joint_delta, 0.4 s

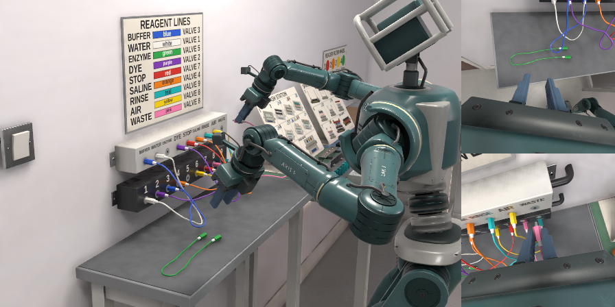R joints 95 37 -78 97 66 -87 58, 582 -158 1111, 56 0 -83, -1 -100 0, 14. L joints 129 111 -114 130 87 -72 2, 367 395 1041, 55 -20 -81, -34 -94 1, 30. Torso joints 407. Base. Camera -234 1564 1516, 43 -86 -26, -90 -45 1

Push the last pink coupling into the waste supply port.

R465494488474471543483486 B500500500
